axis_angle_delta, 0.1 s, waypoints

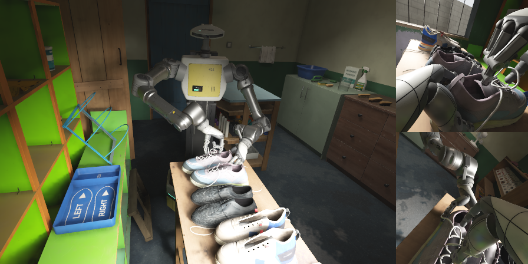R 647 20 310, 7 1 -100, -11 99 0, 35, tips 13 15 136, 17 84 136, 7 47 80, -11 43 71. L 647 77 237, 7 -77 -64, -100 -7 -2, 66, tips 12 -7 134, 28 -89 135, 9 -90 135, -10 -93 131. Base. Camera 1611 -122 869, -90 6 -43, 4 100 5

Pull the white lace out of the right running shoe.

right position: 0.1 0.2 0.1; rotation: 0.99 0.14 0.01 3.0; gripper: 6.8; thumb: -0.2 -1.5 -0.2; index: -0.9 4.5 -1.3; middle: 0.0 0.0 -0.1; ring: 0.0 -0.1 0.0
left position: -0.1 0.6 -2.0; rotation: 0.33 0.94 0.10 1.2; gripper: 5.2; thumb: 0.5 -5.0 -1.2; index: -0.5 3.0 -0.6; middle: -0.3 1.9 -0.3; ring: -0.1 0.7 0.0
base: 0.0 0.0 0.0
